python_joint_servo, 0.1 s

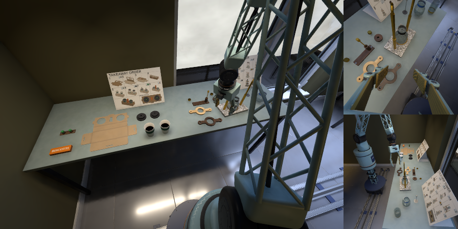R joints 22 36 130 -87 13 -54, 606 -312 181, 12 -29 -95, -88 -47 3, 95. Torso joints 220. Base. Camera 56 191 847, 64 -16 -75, -24 -97 0
arm.servo_j([0.379, 0.630, 2.269, -1.521, 0.228, -0.945])
arm.gripper.move(0.095)
torso.move(0.220)
base.move(0.000, 0.000, 0.000)

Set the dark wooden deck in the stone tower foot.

arm.servo_j([0.268, 0.678, 2.270, -1.555, 0.369, -0.677])
arm.gripper.move(0.097)
